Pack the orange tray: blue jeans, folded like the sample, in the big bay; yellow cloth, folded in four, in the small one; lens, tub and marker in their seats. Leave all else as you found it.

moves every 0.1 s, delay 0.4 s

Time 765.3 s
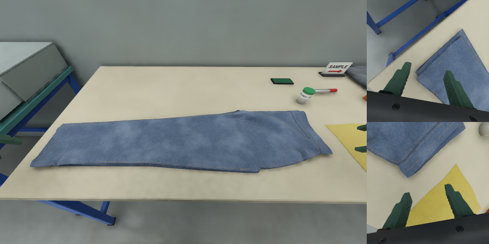C549 R635591312513592537541461582059e646547217 L369594306505592540578472556058e353547209 E500548

R498487502491507508500 L501489508489509505500
R499492501494505505500 L501493505494506503500
L500497502
R500500499
hold
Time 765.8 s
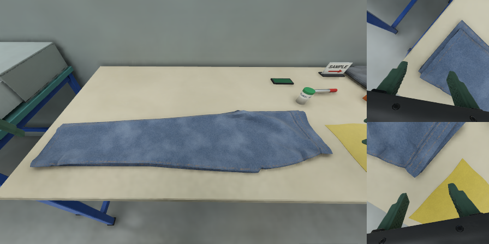C549 R634583313502598519557484580070e645538227 L369588311501598519590491543070e354541225 E500548

L500502501499501500500
L503507506498505500500
L506513511497509500497
L508516513496511499500
L508516514496512499500
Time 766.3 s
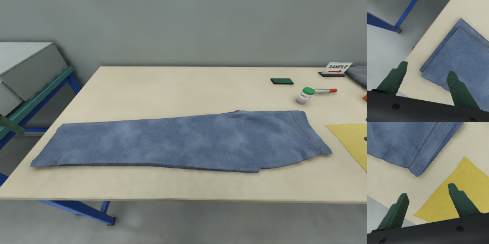C549 R634583313501599517559486579070e645537228 L369588311500599517591493541070e354541227 E500548

L508515513496512500500
L508515513496512500500
L508515514496512499500
L508516513495512499497
L508515513496512500500
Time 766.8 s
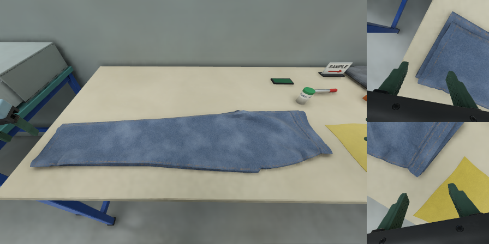C549 R634583313501599517559486579070e645537228 L373596318504599510597494523067e356539237 E500548

L507514513496511500500
L504509508498507500500
hold
hold
L500499500
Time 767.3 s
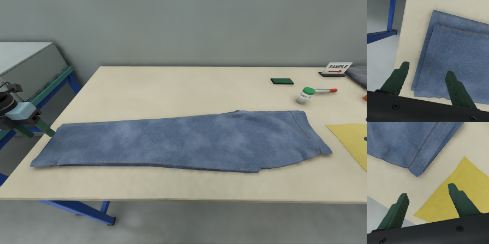C549 R634583313501599517559486579070e645537228 L377604325506600500600494501064e361538250 E500548

hold
hold
hold
L500499501
hold
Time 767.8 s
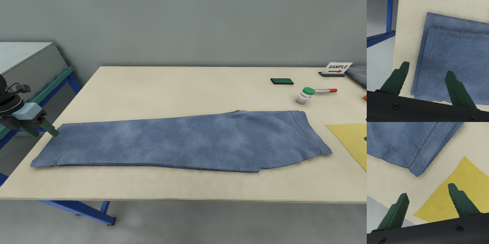C549 R634583313501599517559486579070e645537228 L377605326506600500600494499064e361538251 E500548

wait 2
L501509498
L503518497e500500501
L503522497500501499500e501499503
L503520498500501499500
L502515498
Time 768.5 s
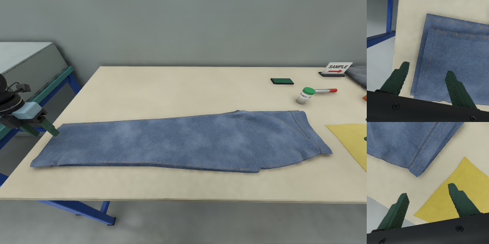C549 R634583313501599517559486579070e645537228 L377605326506600500600494499064e361538251 E500548

L501509499
L500505500
L500504500
L500503500
hold
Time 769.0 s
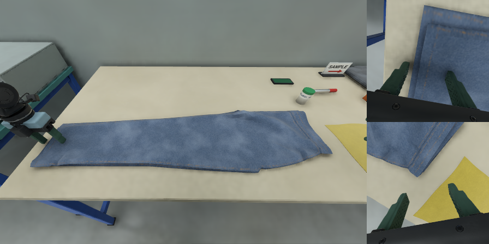C549 R634583313501599517559486579070e645537228 L379614325507600500600493498064e362539252 E500548

hold
L500502499500500499500
L500503499500500498500
L500503500499500498500
L499503500499500498500
L500504500500500498500
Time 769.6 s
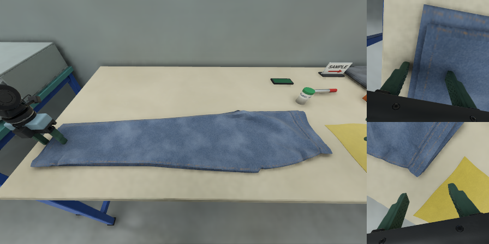C549 R634583313501599517559486579070e645537228 L379615325507600500600493498064e362539252 E500548

hold
hold
L501504499500500501494
L502503499500500502489
L504503499
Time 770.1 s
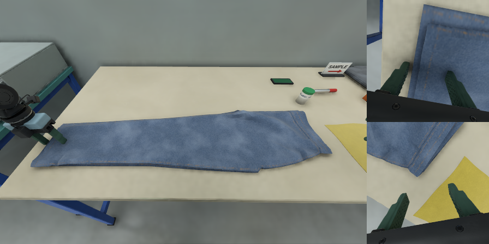C549 R634583313501599517559486579070e645537228 L379615325510599500599490498064e362539252 E500548

L503502500500500499494
L503502500
L503502500499500499494
L504502500
L503503500500500499494
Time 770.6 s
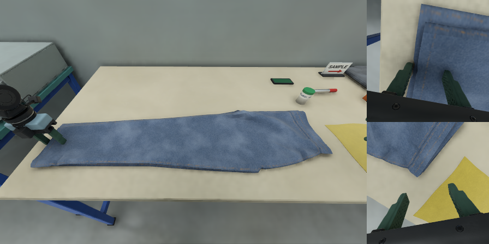C549 R634583313501599517559486579070e645537228 L380615325508600500600492498048e362539252 E500548

L503502499500500498500
L502502499500499498494
L503503500
L503503500500500499494
L504503499500501498500
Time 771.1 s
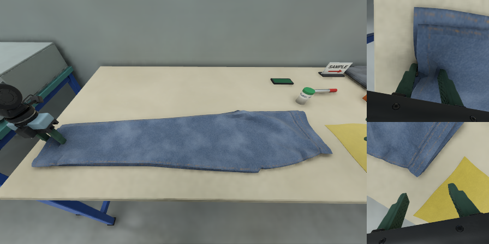C549 R634583313501599517559486579070e645537228 L382615325511599500599489498036e362539252 E500548

L503503499500500498493
L503503499
L503504499499500500493
L503504499
L503505499499500501493
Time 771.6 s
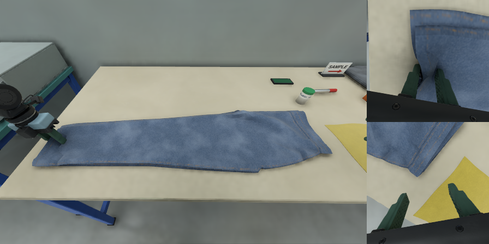C549 R634583313501599517559486579070e645537228 L383615325514599500599486498022e362539252 E500548

L503505499
L502505499500500500495
L501505498500501500495
L500504498
L500500498
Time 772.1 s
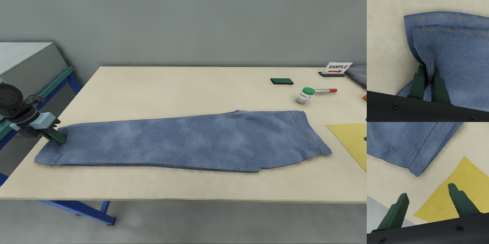C549 R634583313501599517559486579070e645537228 L385615325514599500599486499010e362539253 E500548

L500495499
L501491499
L501489499
L501488500
L501488500
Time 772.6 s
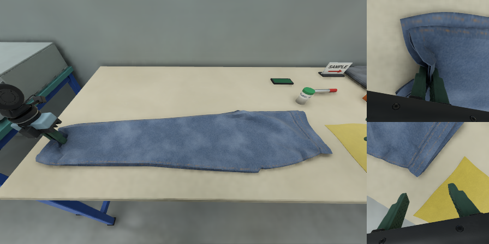C549 R634583313501599517559486579070e645537228 L386614325514599500599486498008e362539252 E500548

L501488500
L500489500
L500493500
hold
hold
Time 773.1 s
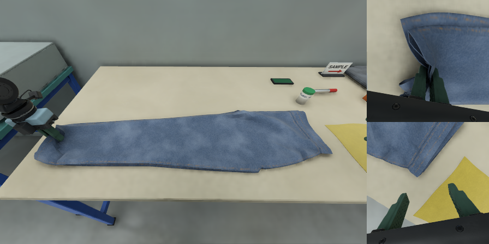C549 R634583313501599517559486579070e645537228 L386608324514599500599486498008e362537251 E500548

hold
hold
hold
L505485500500499503500
L511470501500499505500
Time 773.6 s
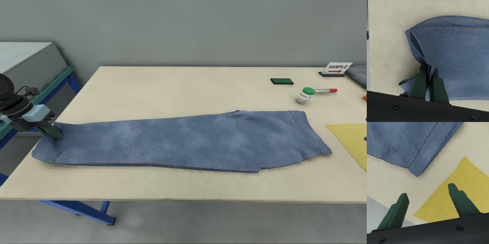C549 R634583313501599517559486579070e645537228 L387606324514599500599486498008e362536251 E500548

L514463501500500506500
L513464500499500507500
L513464500499500507500
L514465501500500507500
L518469501500500508500
L523472500500500510500
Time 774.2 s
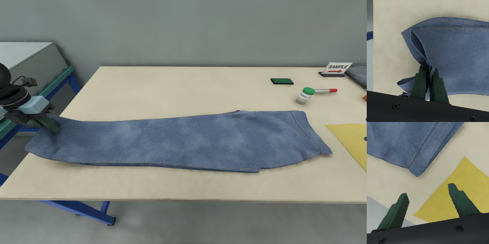C549 R634583313501599517559486579070e645537228 L391594325507600500600493499008e363531252 E500548

L525474500500501512500e515484517
L525474501500500512500
L524474501500500512500
L524473500500500512500
L525473500500500512500
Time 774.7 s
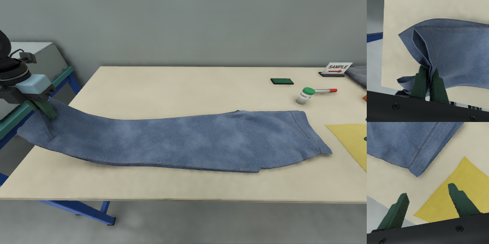C549 R634583313501599517559486579070e645537228 L401577325491600500600509499008e369521259 E500548

L523475500500500510500
L514484500500500506500
L505495500
hold
hold
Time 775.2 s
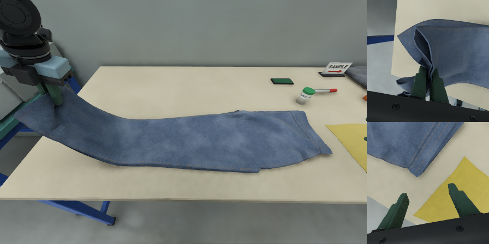C549 R634583313501599517559486579070e645537228 L414563325470595501595530499007e381510268 E500548

hold
L500499500500500501500
hold
hold
hold
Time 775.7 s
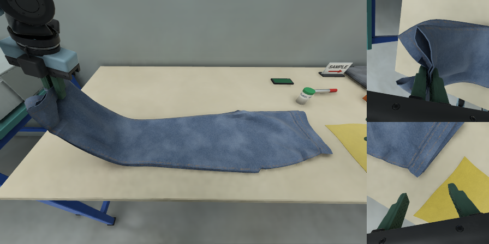C549 R634583313501599517559486579070e645537228 L416561325467594500594533499007e382509269 E500548

hold
hold
B500497500
B500493500
B500488500
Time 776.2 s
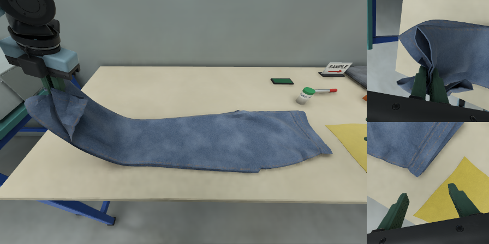C549 R634583313501599517559486579070e645537228 L416561325466594500594534499007e383509269 E500548

B500484500
B500480500
B500477500
B500473499
B499470499
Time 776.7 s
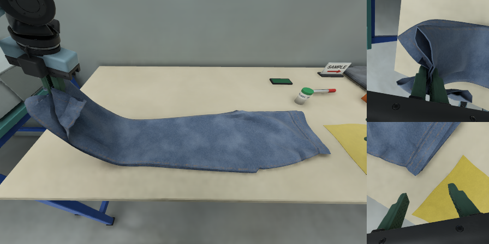C549 R634583313501599517559486579070e646537228 L416561325466594500594534499007e384509269 E500548

B499467500
B499465500
B500464500
B500463499
B500462499
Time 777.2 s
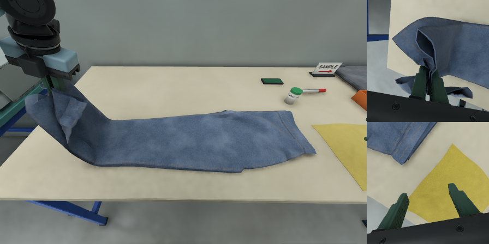C549 R634583313501599517559486579070e647537228 L416561325466594500594534499007e385509269 E500548

B499462500
B499462500
B499463500
B500464499
B500466499
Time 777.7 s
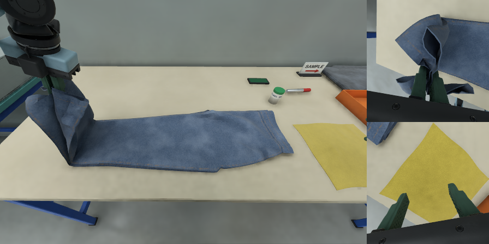C549 R634583313501599517559486579070e647537228 L416561325466594500594534499007e385509269 E500548

B499469500
B499472500
B500474500
B500478500
B500482500
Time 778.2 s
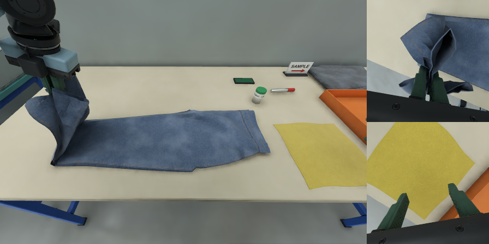C549 R634583313501599517559486579070e646537228 L416560325466594500594534499007e384509268 E500548

B500486499
B500490500
B500495500
hold
hold
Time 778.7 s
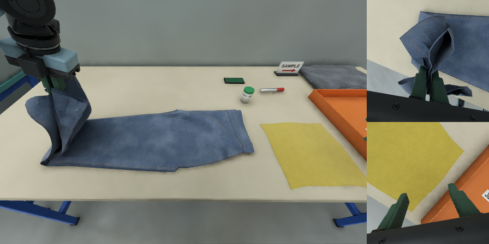C549 R634583313501599517559486579070e645537228 L416560325466594500594534499007e383509269 E500548

hold
hold
hold
hold
hold
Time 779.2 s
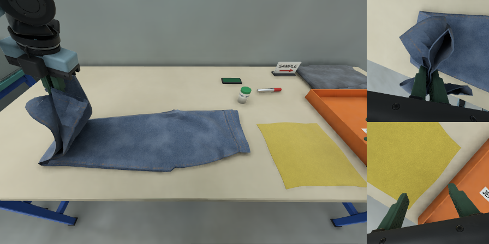C549 R634583313501599517559486579070e645537228 L416561325466594500594534499007e383509269 E500548

hold
hold
hold
hold
hold
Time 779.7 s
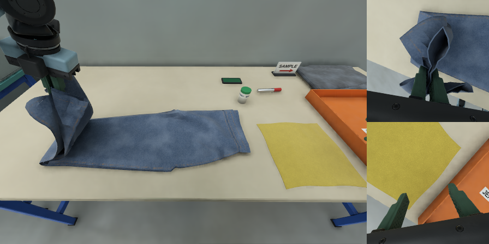C549 R634583313501599517559486579070e645537228 L416561325466594500594534499007e383509269 E500548

hold
hold
hold
hold
hold
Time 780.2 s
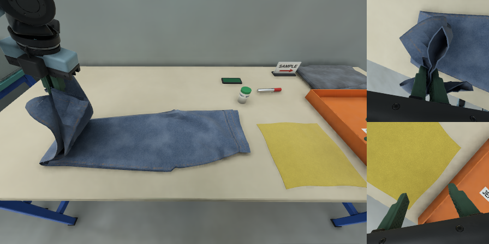C549 R634583313501599517559486579070e645537228 L416561325466594500594534499007e383509269 E500548

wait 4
L505509500500500502500
L509518501500500504500
L511522501500500504500
L512521501500500504500
L512521501500500504500
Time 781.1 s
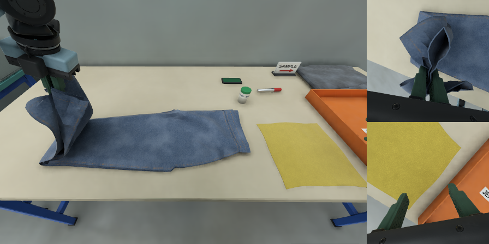C549 R634583313501599517559486579070e645537228 L416561326466594501594534499007e383509269 E500548

L512522500500500504500
L511522500500500504500
L510520501500500504500e511508512
L506512501
L502504500
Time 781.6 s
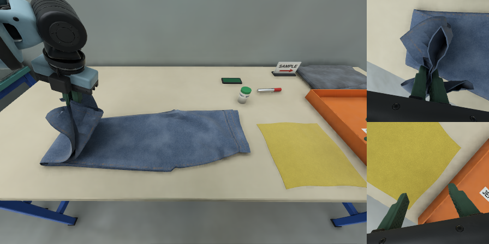C549 R634583313501599517559486579070e645537228 L423573326458591500591542499007e389511276 E500548

hold
hold
hold
hold
hold
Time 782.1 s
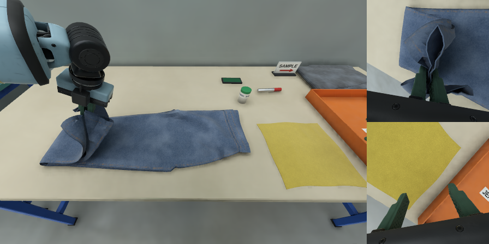C549 R634583313501599517559486579070e645537228 L426579326455589500589545499007e392513279 E500548

L500499499
hold
hold
L500500500
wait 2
B500498500
B500491500
B500482500
B500475500
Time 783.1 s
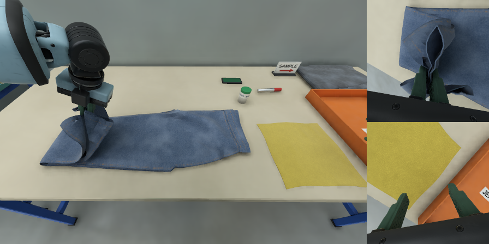C549 R634583313501599517559486579070e645537228 L426579326455589500589545499007e392513279 E500548

B500472500
B500473500
B500478500
B500485500
hold
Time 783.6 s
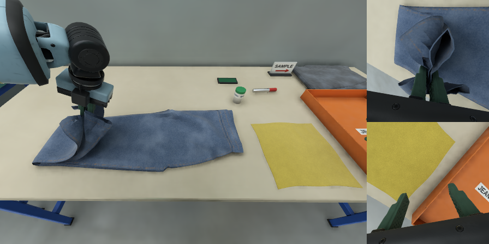C549 R634583313501599517559486579070e645537228 L426579326455589500589545499007e392513279 E500548

hold
hold
hold
hold
hold
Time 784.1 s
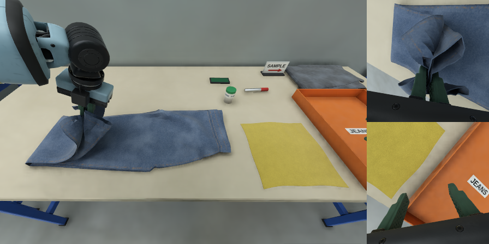C549 R634583313500599517559486579070e645537228 L426579326455589500589545499007e392513279 E500548

hold
hold
hold
hold
hold
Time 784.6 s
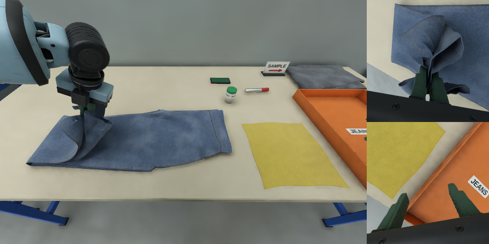C549 R634583313501599517559486579070e645537228 L426579326455589500589545499007e392513279 E500548

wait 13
L504506500502501501500
L509513500503502502500
L511516500504502503500
L511515501504502502500
L510515501504502502500
L510515501504502502500e507509508
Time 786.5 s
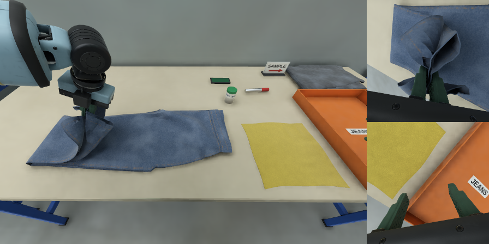C549 R634583313501599517559486579070e645537228 L428582326454589503589546499007e393513280 E500548

L508516500e503516508
L506516500501501501500e499521507
L505516500e499520506
L506516501501500500500e501519506
L506516501e501522506
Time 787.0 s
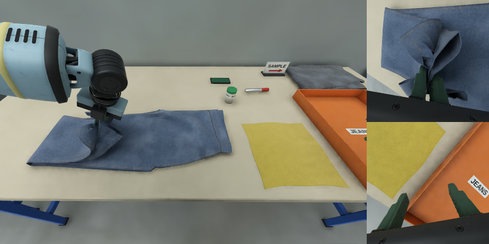C549 R634583313501599517559486579070e645537228 L433590326451586510587550499007e397518284 E500548

L505517500e501522506
L504517500e500524504
L505515501e501524504
L503510500
hold
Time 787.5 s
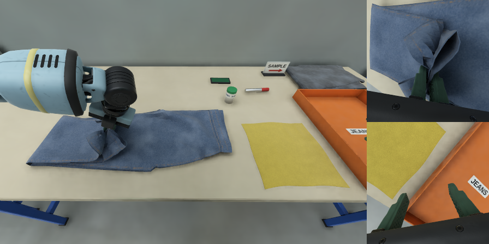C549 R634582313501599517559486579070e645537228 L436599326450586511587550499007e397529287 E500548

hold
hold
hold
hold
hold
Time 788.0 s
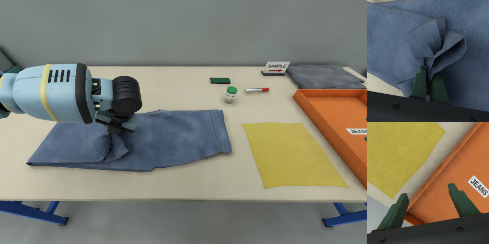C549 R634583313501599517559486579070e645537228 L437603326450586511587550499007e397536288 E500548

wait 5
L501502500500500499505
L502503500500500498510
L502503500500500498500
L502503500500500498508e501496500
L502503500500500498500e501496500
L504503501500500497500e500500500
L509504500500500494500e497505499
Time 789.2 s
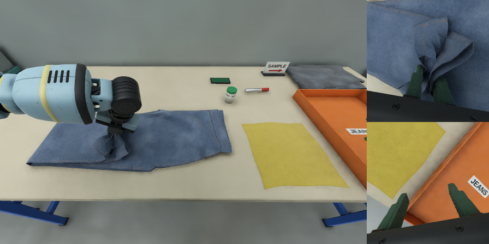C549 R634583313501599517559486579070e645537228 L438604326452587511588548499017e397536288 E500548

L514503500500500491500
L516502499500500490500
L517503499500500490500
L517503499500500490500
L517503499499500490500
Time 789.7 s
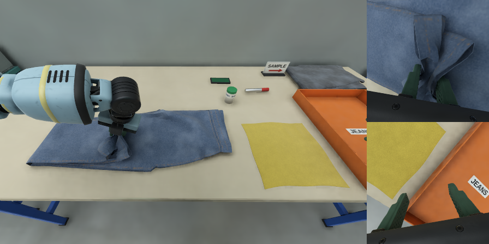C549 R634583313501599517559486579070e645537228 L441606326460591511592540499025e396536288 E500548

L517502500500500490500
L517502500500500490500
L517502499500500490500e499496499
L515500499500500491512e497495498
L507486497500500491500e491493494
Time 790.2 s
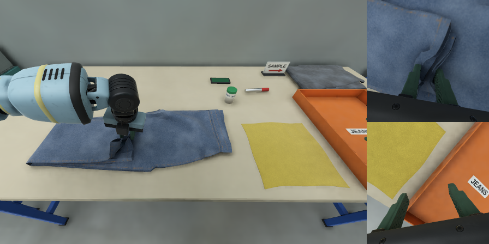C549 R634583313501599517559486579070e645537228 L451607326478597511597523499025e395538287 E500548

L499473494499500492525
L494464494499500493500
L491466493498500494500
L480473488499500496500
L468479483e469495473
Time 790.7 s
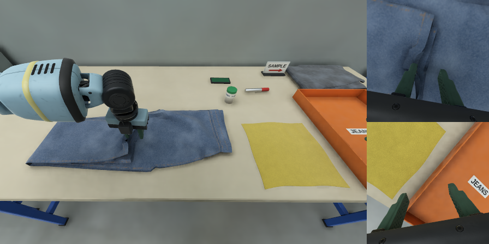C549 R634582313501599517559486579070e645537228 L456602324494599510600506500051e391534284 E500548

L461482480e467500469
L460483480499500500500
L461483480
L461483480
L460483480
